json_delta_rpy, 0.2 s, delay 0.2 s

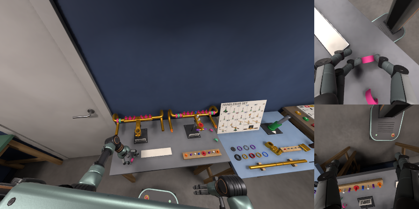R 203 -270 944, -2 2 -100, -6 100 2, 126, tips 0 -75 146, 12 74 147, -12 74 147. L 343 220 823, -17 -47 -87, -82 55 -13, 39, tips 0 26 147, 12 -42 147, -12 -19 147. Base. Head 6 47. Camera 130 9 1693, 68 7 -73, 11 -99 0

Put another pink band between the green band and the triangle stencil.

{"left": {"position": {"x": 21.2, "y": 11.3, "z": 44.8}, "rotation": {"roll": -0.4, "pitch": -1.0, "yaw": 2.8}, "grip": 0.19, "thumb": {"thumb_x": 0.0, "thumb_y": -1.7, "thumb_z": 0.2}}}
